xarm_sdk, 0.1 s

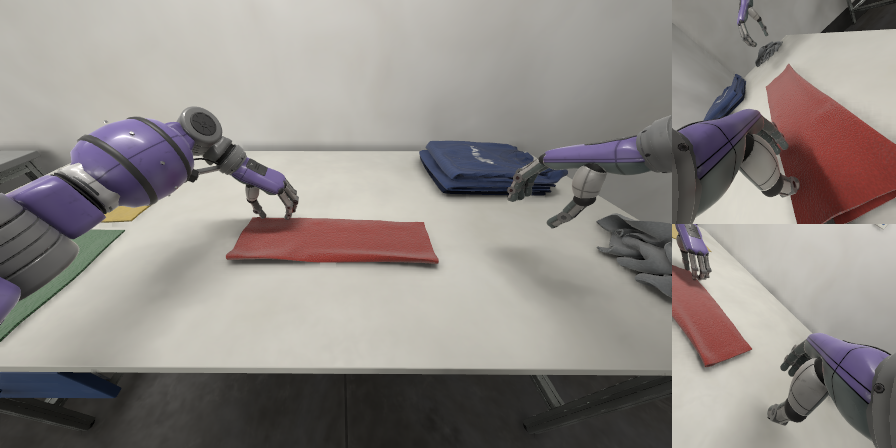R 525 -344 942, 8 3 -100, 94 34 9, 55, tips 14 12 124, 21 82 125, 4 82 125, -13 82 121. L 642 147 838, 11 -2 -99, 0 100 -2, 45, tips 15 -17 124, 21 -77 125, 4 -77 125, -13 -77 122. Base. Head 0 40. Camera 210 0 1167, 77 0 -64, 0 -100 0
right.set_servo_cartesian([525.2, -344.0, 941.8, 174.8, -0.2, 110.0])
right.set_gripper_position(488)
right.move_thumb(14.5, 11.8, 124.5)
right.move_index(21.1, 82.0, 125.1)
right.move_middle(3.5, 81.8, 125.3)
right.move_ring(-12.7, 82.3, 121.5)
left.set_servo_cartesian([641.6, 147.1, 838.1, -178.6, 6.3, 179.9])
left.set_gripper_position(395)
left.move_thumb(15.2, -17.1, 124.2)
left.move_index(21.0, -76.7, 125.2)
left.move_middle(3.6, -76.8, 125.2)
left.move_ring(-12.6, -76.8, 121.8)
base.move(0.0, 0.0, 0.0)
head.move(0.0, 40.0)

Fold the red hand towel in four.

right.set_servo_cartesian([525.3, -343.9, 941.8, 174.8, -0.2, 110.0])
right.set_gripper_position(492)
right.move_thumb(14.6, 12.2, 124.5)
right.move_index(21.1, 82.4, 125.1)
right.move_middle(3.6, 81.2, 125.3)
right.move_ring(-12.6, 82.2, 121.5)
left.set_servo_cartesian([643.6, 150.3, 827.4, -178.7, 6.3, 180.0])
left.set_gripper_position(400)
left.move_thumb(15.4, -16.7, 124.1)
left.move_index(21.1, -76.2, 125.5)
left.move_middle(3.6, -77.5, 125.2)
left.move_ring(-12.6, -76.6, 121.8)
base.move(-0.1, 0.0, 0.0)
